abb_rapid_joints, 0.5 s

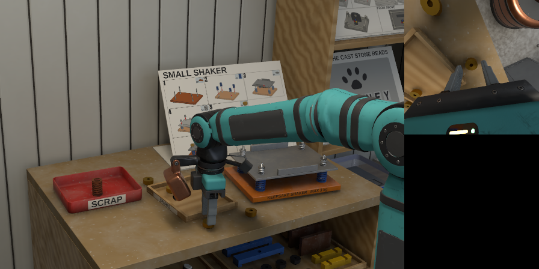R joints 8 -4 115 0 68 -66, 602 -68 33, 0 0 -100, -85 53 0, 43. Camera -315 905 762, 65 -67 -36, -71 -71 3
MoveAbsJ [7.9,-3.5,114.6,0.3,68.4,-65.8], vmax, fine, tool0;
g_MoveTo 43.2;

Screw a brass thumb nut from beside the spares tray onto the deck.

MoveAbsJ [7.9,-2.9,116.0,0.3,66.4,-65.9], vmax, fine, tool0;
